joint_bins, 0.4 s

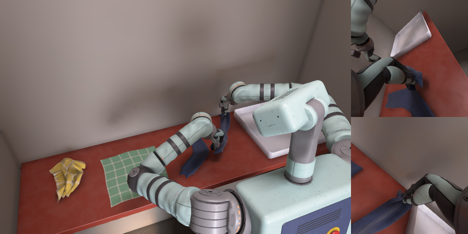R joints 97 48 -83 83 82 -77 94, 657 -131 95, 0 0 -100, 99 -12 0, 0, tips 11 32 105, 20 38 104, 3 42 105. L joints 67 40 -45 115 91 -89 40, 462 9 95, 0 0 -100, -45 90 0, 0, tips 12 -35 106, 16 -46 106, 2 -42 106. Torso joints 192. Base. Camera -272 462 947, 73 -27 -63, -36 -93 -1

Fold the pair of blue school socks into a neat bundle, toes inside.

130 111 128 124 125 126 132 0 128 128 128 128 128 128 128 128 128 114 147 135 149 127 129 136 0 128 128 128 128 128 128 128 128 128 128 128 128 128
